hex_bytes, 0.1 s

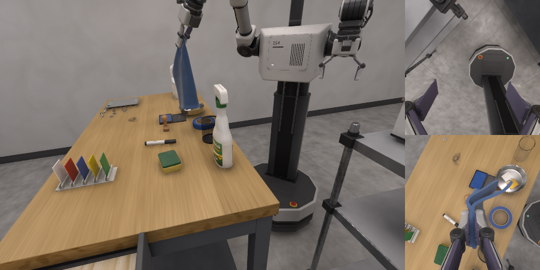R -87 36 893, -43 82 37, 78 13 62, 5. L 478 188 750, 0 100 0, -83 0 55, 96. Camera 1339, -3 45 89, 100 7 0

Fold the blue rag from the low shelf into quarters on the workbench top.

83E70585E8C97E26EDFFF800800800800800800000
